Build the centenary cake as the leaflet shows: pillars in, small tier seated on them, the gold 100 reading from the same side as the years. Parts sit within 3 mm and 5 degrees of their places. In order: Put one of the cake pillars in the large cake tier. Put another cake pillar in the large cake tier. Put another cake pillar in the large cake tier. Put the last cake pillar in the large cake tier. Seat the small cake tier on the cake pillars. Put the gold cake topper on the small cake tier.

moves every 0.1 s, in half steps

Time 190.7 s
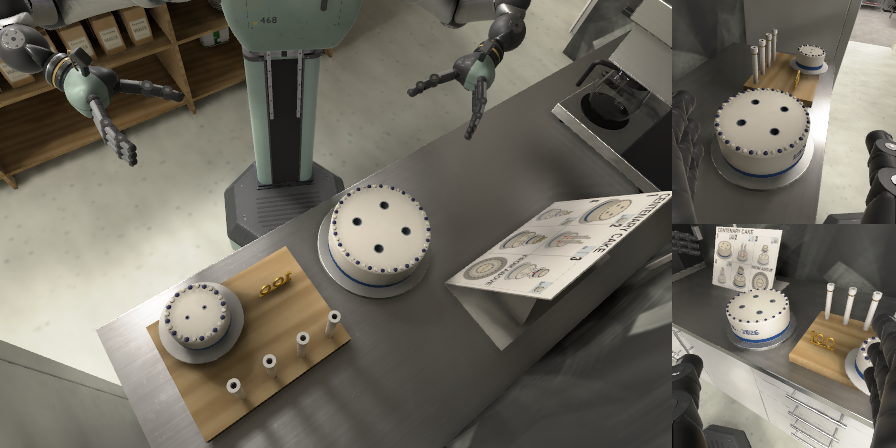C561 R432656378588530464462500407126t500425645i523574647m500574647r477574647e354670470 L574666407439529426423500564126t500576645i523426647m500426647r477426647e604685522

R501498503
Rt500503500i500496500m500496500r500496500
R500498500t500507500i500493500m500493500r500493500 L501498503
R500496500t500510500i500491500m500491500r500491500
Rt500510500i500490500m500490500r500490500
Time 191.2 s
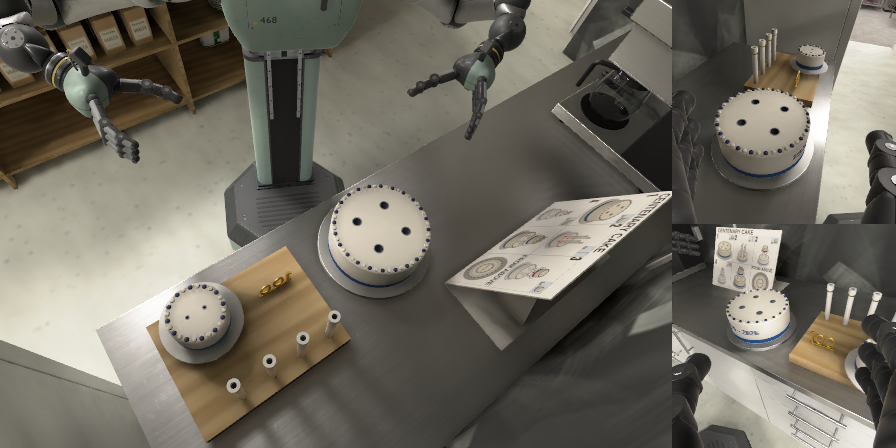C561 R432655378588530464462500407114t500433646i523565647m500565647r477565647e354670470 L574665407439529426423500564126t500576645i523426647m500426647r477426647e604685522

Rt500509500i500490500m500490500r500490500
Rt500507499i500489499m500489499r500489499
Rt500506499i500489499m500489499r500489499
Rt500506500i500489500m500489500r500489500
Rt500507499i500490500m500490500r500490500
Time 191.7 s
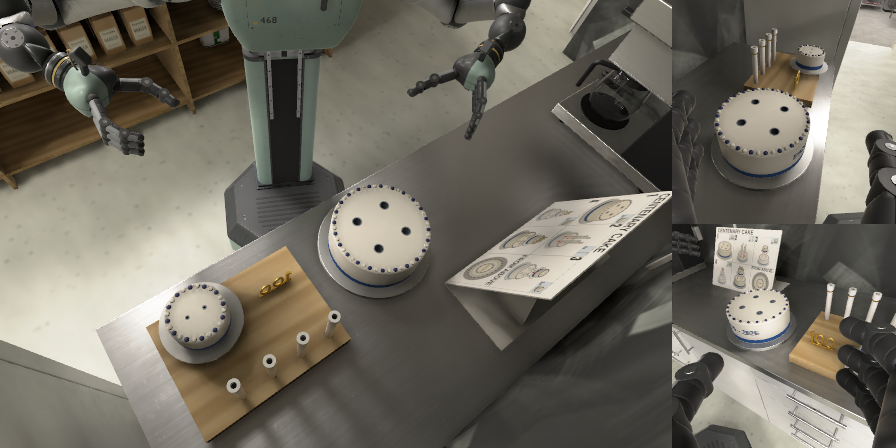C561 R432655378588530464462500407088t500443645i523549646m500549646r477549646e354670470 L574665407439529426423500564126t500576645i523426647m500426647r477426647e604685522

R500498504t500508499i500489500m500489500r500489500
Rt500509500i500489500m500489500r500489500
Rt500510500i500488500m500488500r500488500
Rt500510500i500488500m500488500r500488500
Rt500510500i500490500m500490500r500490500
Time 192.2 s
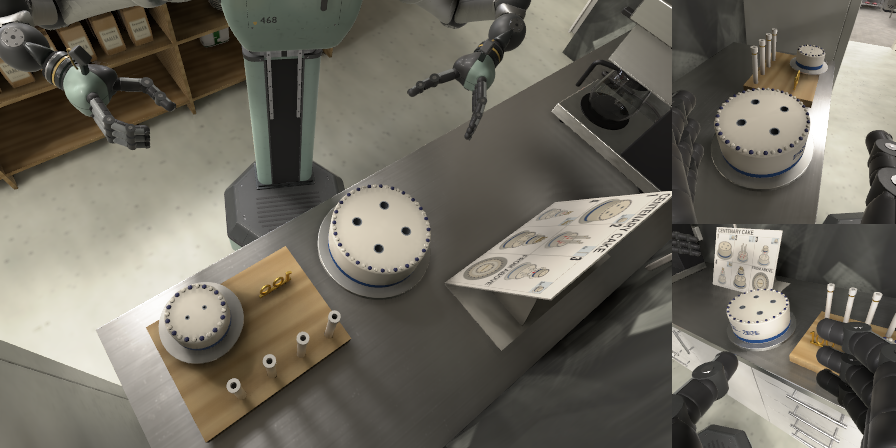C561 R432655378588530464462500407058t500455645i523532647m500532647r477532647e354670470 L574665407439529426423500564126t500576645i523426647m500426647r477426647e604685522

Rt500510500i500495500m500495500r500495500
Rt500510500i500497500m500497500r500497500
Rt500511500
Rt500503500i500497500m500497500r500497500
Rt500510498i500493499m500493499r500493499
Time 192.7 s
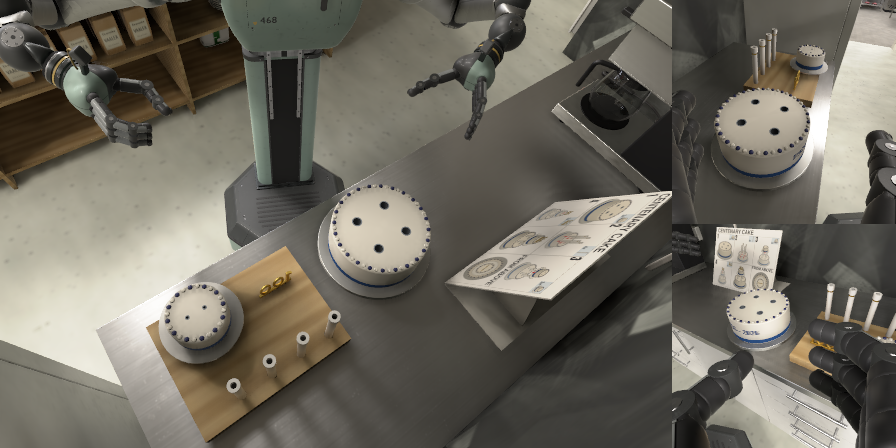C561 R432655378588530464462500407042t500467645i523527646m500527646r477527646e354670470 L574665407439529426423500564126t500576645i523426647m500426647r477426647e604685522

Rt500502500i500499500m500499500r500499500
hold
R500500500497500501500t500501501i500503501m500503501r500503501
R501500498496500500500i500502500m500502500r500502500
R503500495493498500500t500502500
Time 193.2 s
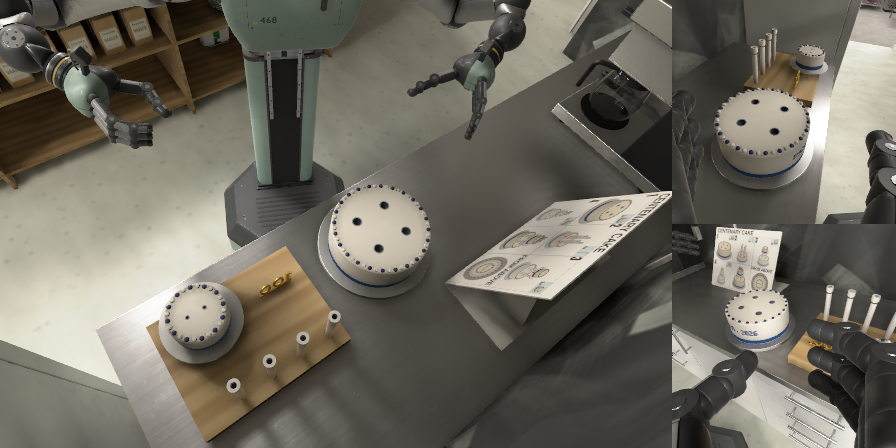C561 R432655378588529463462498407038t500470645i523526647m500526647r477526647e354670471 L574665407439529426423500564126t500576645i523426647m500426647r477426647e604685522

R504500493490498501500e504508490
R505502492487498502500e506514487
R507502488483496501500e506516487
R508502486480496502500e507516485
R510502485476496504500e508518484
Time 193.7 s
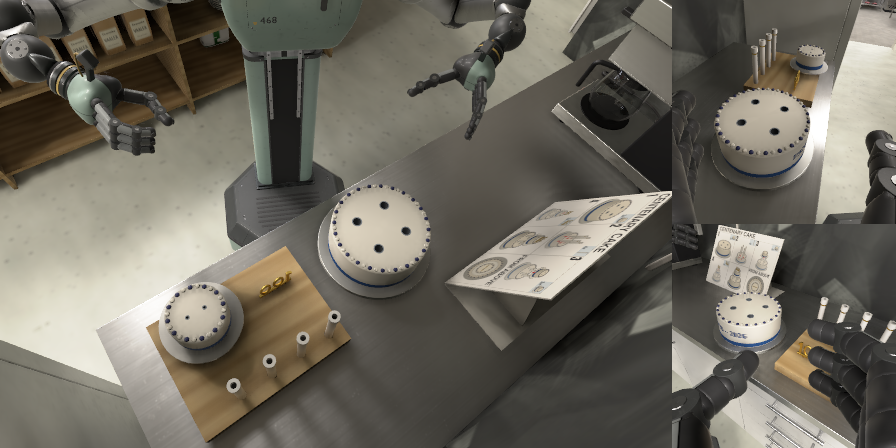C561 R434656374589525462466483408038t500471645i523527646m500527646r477527646e356674468 L574665407439529426423500564126t500576645i523426647m500426647r477426647e604685522

R512504481474494505500e509520482
R514504481472494504500e511522479
R518504478469494504500e512524477
R522504476468494506500e512524472
R523504474465494507500e515526472
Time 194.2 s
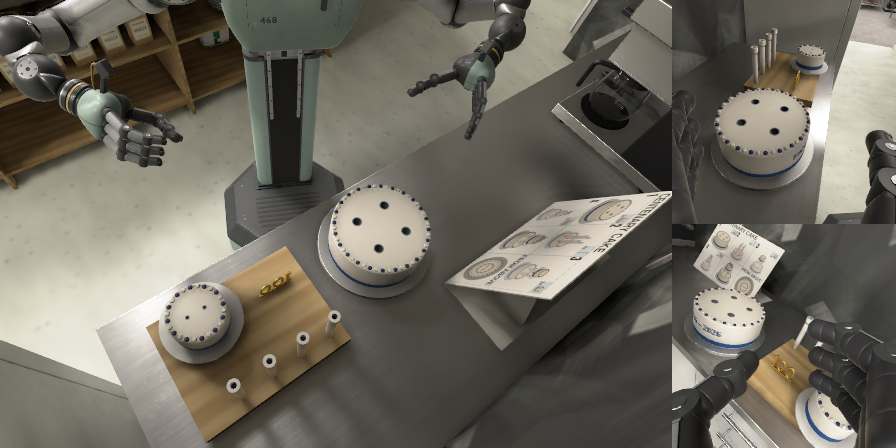C561 R439657368591518462473455415038t500471645i523527646m500527646r477527646e358680461 L574665407439529426423500564126t500576645i523426647m500426647r477426647e604685522

R527504475460494508500e517526468
R533504473459492510500e518526464
R537504471456492510500e520526461
R541504471453492511500e521526459
R548504471452492513500e524524454
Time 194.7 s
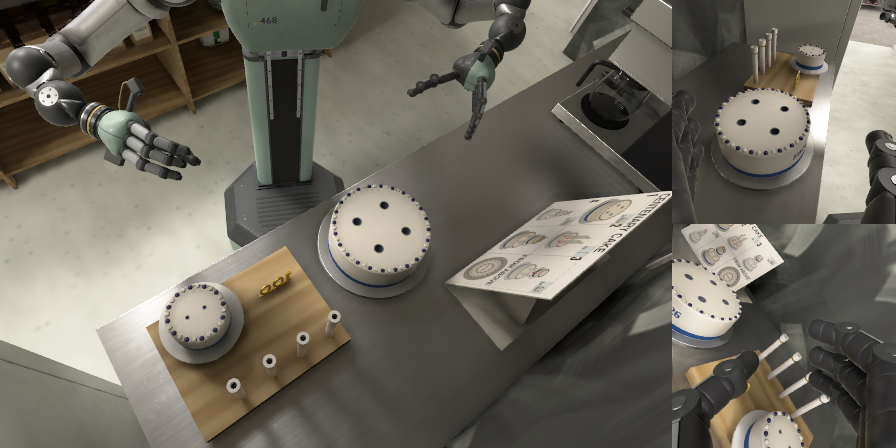C561 R449658360592511463485422439038t500471645i523527646m500527646r477527646e364687451 L574666407439529426423500564126t500576645i523426647m500426647r477426647e604685522

R553502472451492514500e524520449
R559500473448490515500e526518448
R564500476444490517500e528516444
R569500477443490519500e529512442
R574500480441488520500e531508439
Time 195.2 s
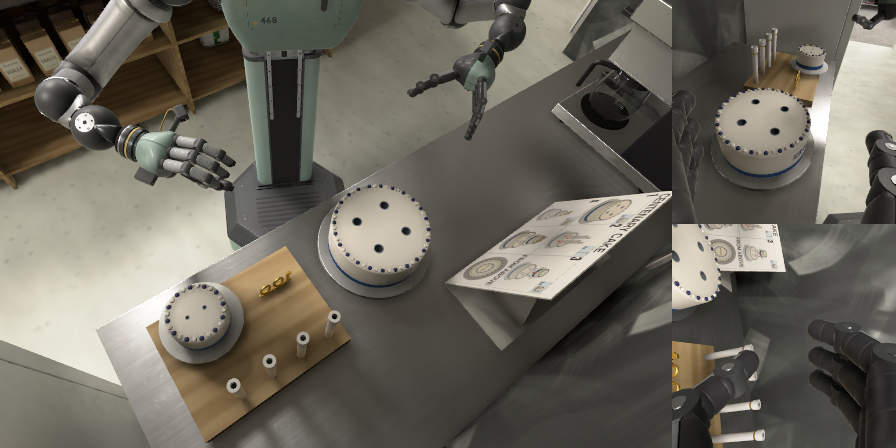C561 R467659352594508467504401485038t500471645i523527646m500527646r477527646e371691435 L574666407439529426423500564126t500576645i523426647m500426647r477426647e604685522

R577498482440488521500e532504437
R581498487437486522500e533500436
R584500491436486524500
R584502493435486525500
R586500497431484528500
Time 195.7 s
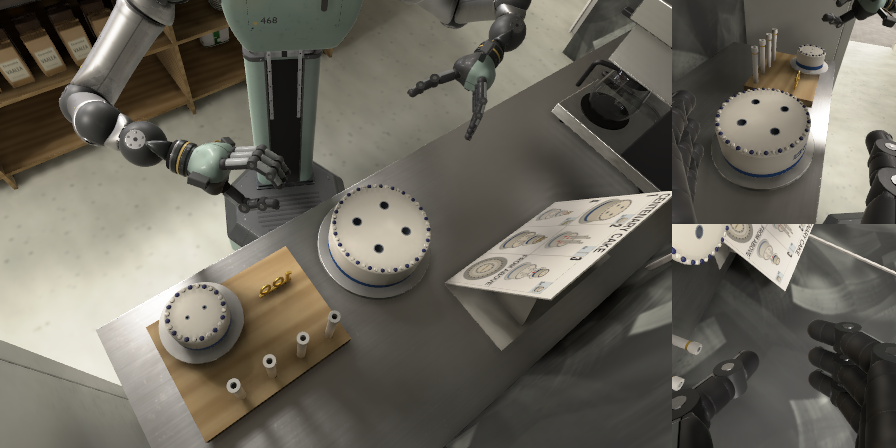C561 R491659348596512474523414546038t500471645i523527646m500527646r477527646e380691418 L574666407439529426423500564126t500576645i523426647m500426647r477426647e603685522

R589502501428482528500e536476431
R585506503428480528500e531470435
R581510506427480530500e533468436
R577512508426480532500e534464438
R572514509425478533500e533458440
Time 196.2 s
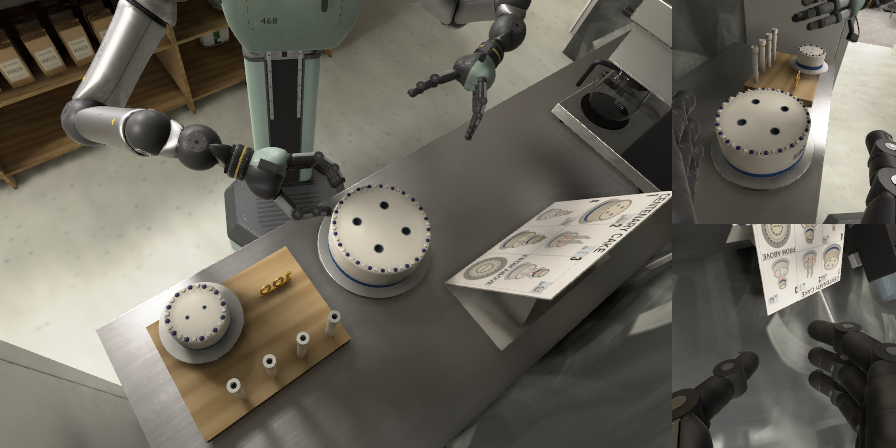C561 R514662349595525480526473593038t500471645i523527646m500527646r477527646e390683400 L574666407439529426423500564126t500576645i523426647m500426647r477426647e603685522

R566518511425476533500e533452443
R559524508427476535500e532450449
R552526504426474536500e531446451
R544526501425474538500e531444453
R535528496426474539500e529440457
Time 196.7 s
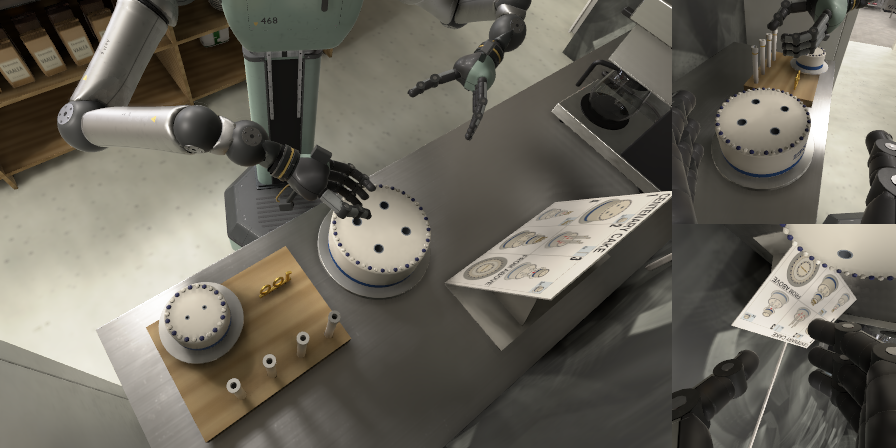C561 R529670350588542479500546589038t500471645i523527646m500527646r477527646e398669386 L575666407439529426423500564126t500576645i523426647m500426647r477426647e603685522

R528530494429472538500e526438462
R519532488431472539500e526438466
R511530483431472542500e525440471
R503528476433472543500e523438474
R497524475437474541500e520440479
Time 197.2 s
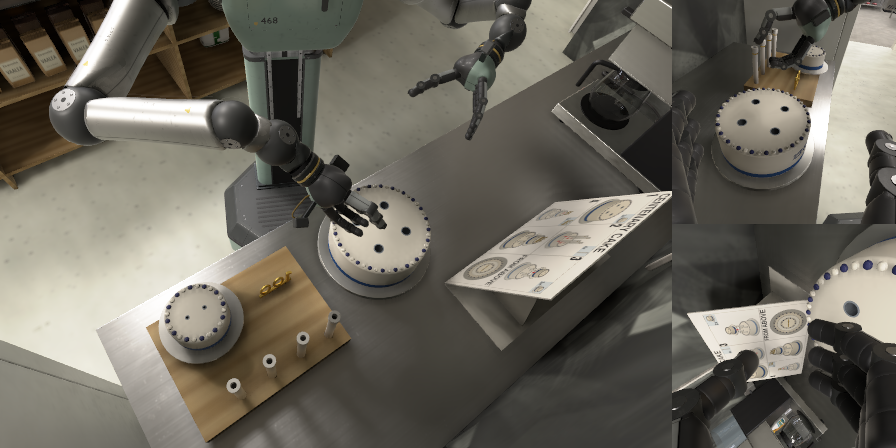C561 R534679344575557468455580539038t500471645i523527646m500527646r477527646e405652377 L575666407439529426423500564126t500576645i523426647m500426647r477426647e603685522

R488522469440474540500e519438484
R483518466444476541500e517444487
R478514463449478541500e516446489
R475510461450478542500e516444489
R471506459454480540500e514446497
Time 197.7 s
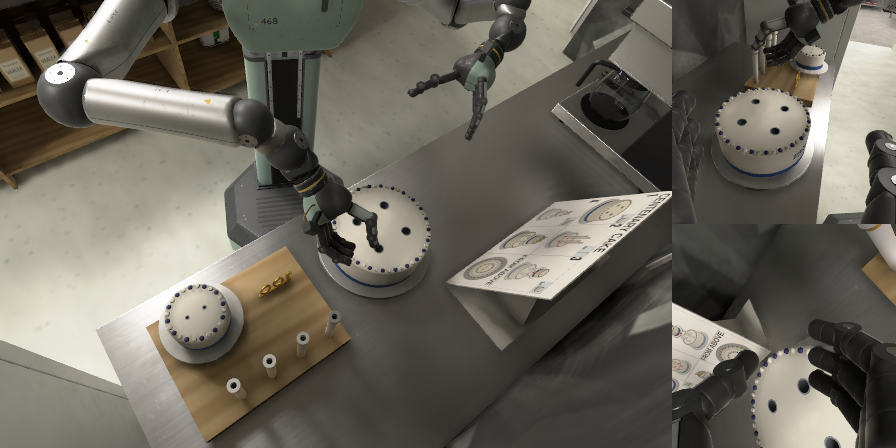C561 R528684333560564451423562486038t500471645i523527646m500527646r477527646e409636374 L575666407439529426423500564126t500576645i523426647m500426647r477426647e603686522

R469502459458482537500e512450496
R469498459462484535500e510456499
R468498461466486535500e512460500
R468492464468488532500e513462498
R468492468472490530500e509468501
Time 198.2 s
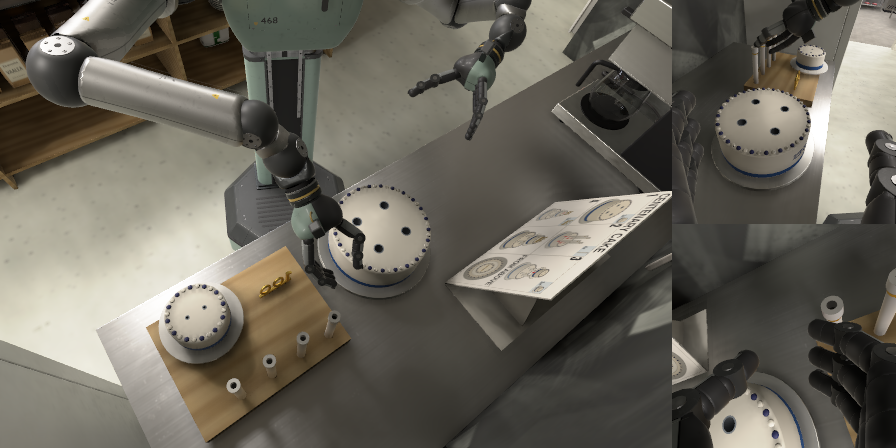C561 R520683322547562437412525459038t500471645i523527646m500527646r477527646e411624373 L575666407439529426423500564126t500576645i523426647m500426647r477426647e603685522

R471490470477492526500e508470503
R474490474479492522500
R478490479483494520500
R480490483485496517500
R486492489490498513500
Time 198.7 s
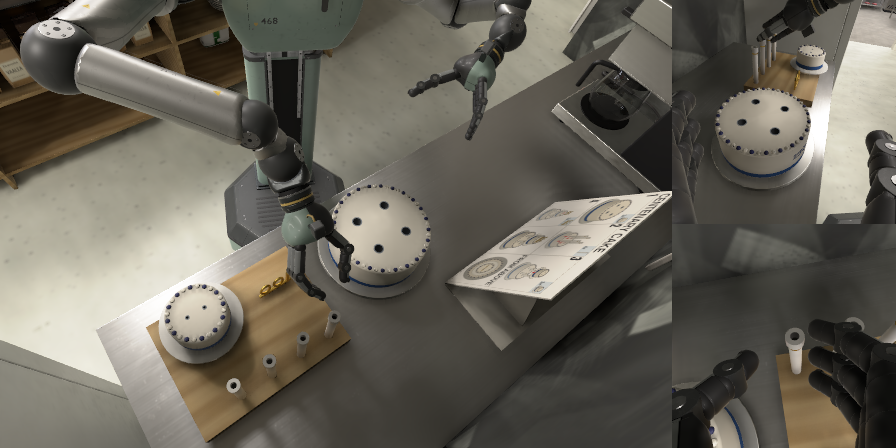C561 R514681315539559430412500452038t500471645i523527646m500527646r477527646e412618374 L575666407439529426423500564126t500576645i523426647m500426647r477426647e603685522

R488494493493498507500
R493496496e502492501
hold
R499498502500500500500
hold
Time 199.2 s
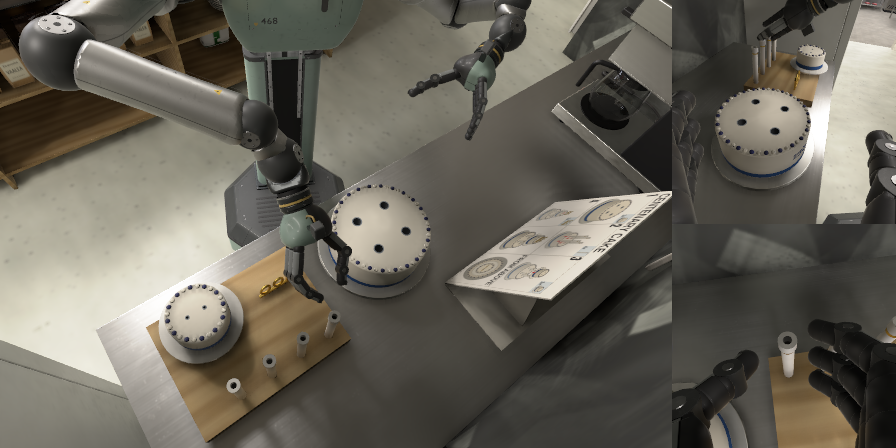C561 R514681314538559429413497451038t500471645i523527646m500527646r477527646e413616374 L575666407439529426423500564126t500576645i523426647m500426647r477426647e603685522

hold
R496498502
hold
R498506496
R501518491t500504499i500499500m500499500r500499500
R504530486t500502500
R504536482
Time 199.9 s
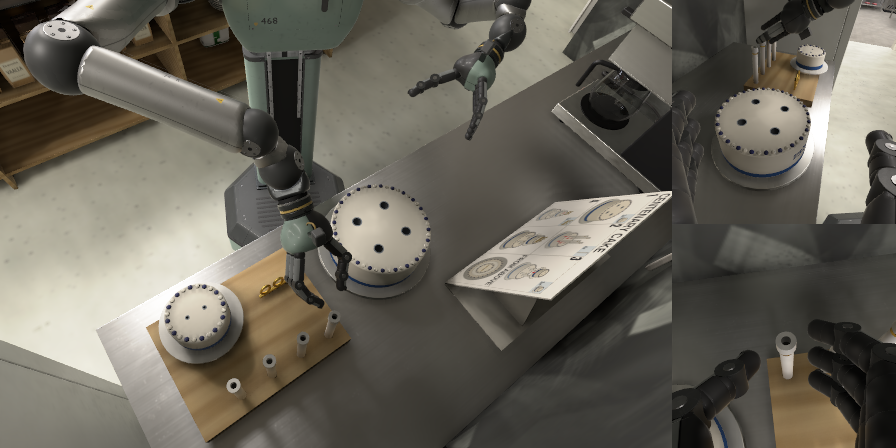C561 R514684312538559429413497451035t500473645i523526646m500526646r477526646e414619374 L575666407439529426423500564126t500576645i523426647m500426647r477426647e603685522

R505538480t500504499i500498500m500498500r500498500
R507534481t500501500
R507528481t500502500i500499500m500499500r500499500
R507520481t500499500
R506512487t500502500i500497500m500497500r500497500
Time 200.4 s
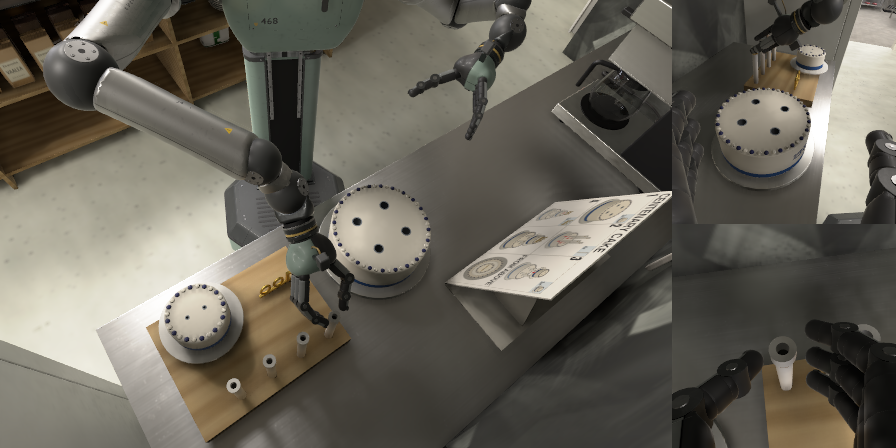C561 R517694305538559429413497451032t500475644i523525646m500525646r477525646e418624372 L575666407439529426423500564126t500576645i523426647m500426647r477426647e603685522

R503504495t500506500i500494500m500494500r500494500
R498500499t500509500i500491500m500491500r500491500
Rt500502500i500499500m500499500r500499500
Ri500500501m500500501r500500501
Rt500499500i500498500r500498500
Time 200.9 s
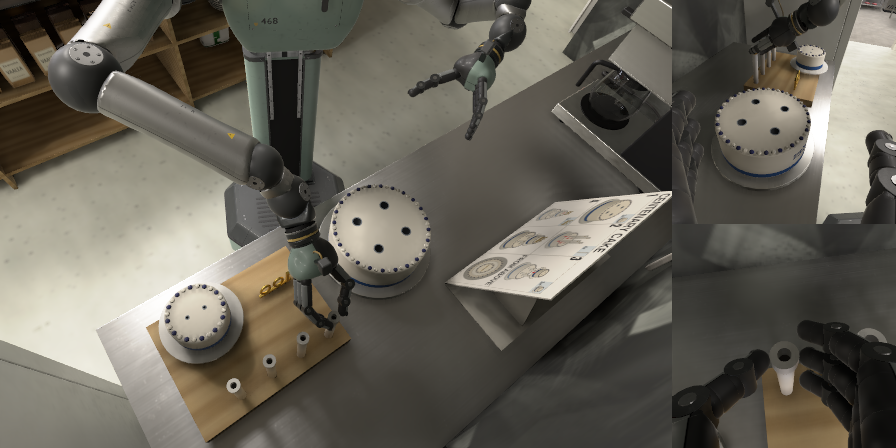C561 R517694304538559429413497451022t500479645i523519647m500520647r477519647e419625372 L575666407439529426423500564126t500576645i523426647m500426647r477426647e603685522

Ri500499500m500499500r500499500
Rt500504499i500498499m500497499r500498499
Rt500501500i500498500r500498500
R496496502t500504500i500497500m500495500r500497500
Rt500501500i500500501m500499500r500500501
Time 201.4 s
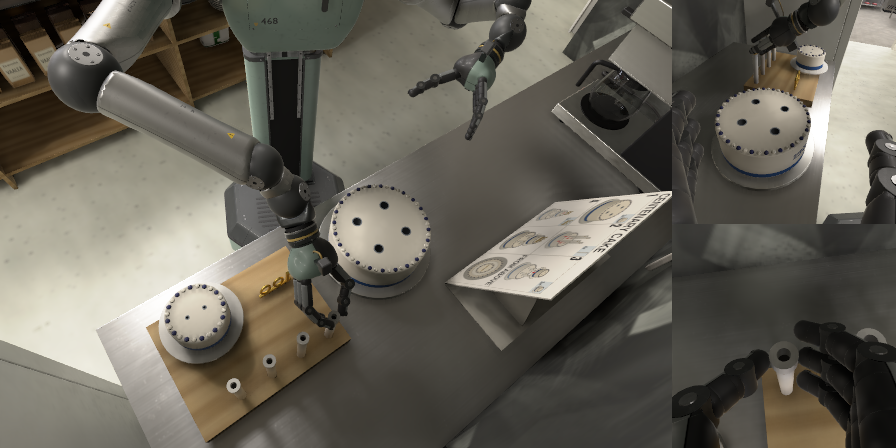C561 R517694304538559429413497451019t500480645i523516647m500518647r477516647e419625372 L575666407439529426423500564126t500576645i523426647m500426647r477426647e603685522

R496498502t500504499i500499499m500498499r500499499
Rt500506498i500498499m500496498r500498499
hold
R497492501t500506498i500497499m500494498r500497499
R497472501m500493498
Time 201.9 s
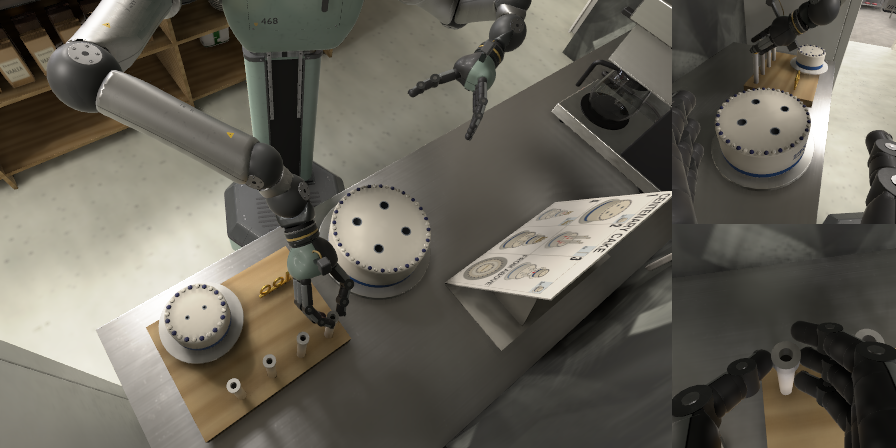C561 R517693304538559429413497451018t500483644i523514645m500519647r477514645e418625372 L575666407439529426423500564126t500576645i523426647m500426647r477426647e603685522

R497446501500496500500
R498420503500492500500t500505498
R504404509500490500500i500499500m500493498r500499500
R517402525500486500500
R530414542500486500500t500505499
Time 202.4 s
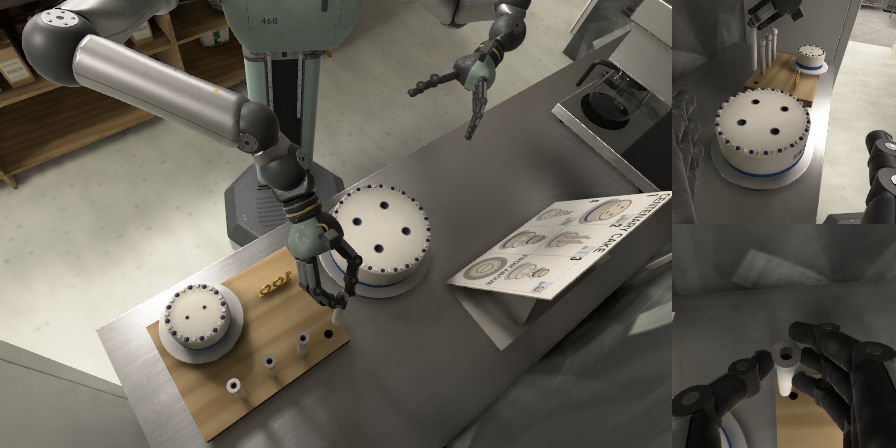C561 R520671308545559432418497443017t500483644i523512645m500519647r477512645e415614374 L574666407439529426423500564126t500576645i523426647m500426647r477426647e603685522

R546440562500484500500m500492498
R559466579500484500500
R563486584500484500500i500499500
R565496585500482500500e539486498
R565498585500482500500
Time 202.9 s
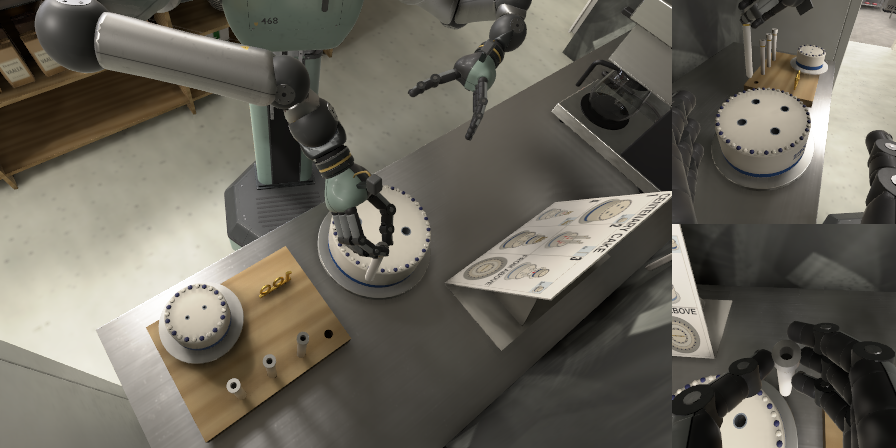C561 R537665329554559440428496431017t500484644i523512645m500519647r477512645e422608375 L575666407439529426423500564126t500576645i523426647m500426647r477426647e603685522

R564498587500484500500
R564498590501486498500
R562498586501486498500
R559498579500488500500
R553500570500490500500
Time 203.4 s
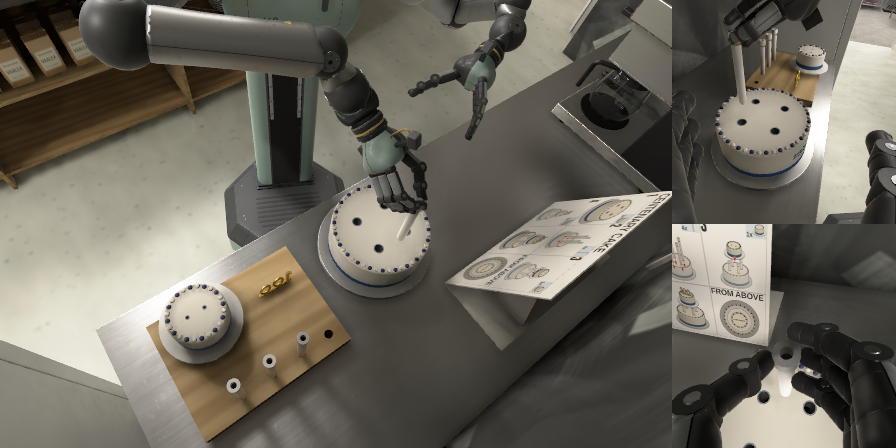C561 R555665352562559448437497422017t500484644i523511645m500519647r477512645e436605375 L575666407439529426423500564126t500576645i523426647m500426647r477426647e603685522

R537506551
R522508533
R507504516
hold
R496498502
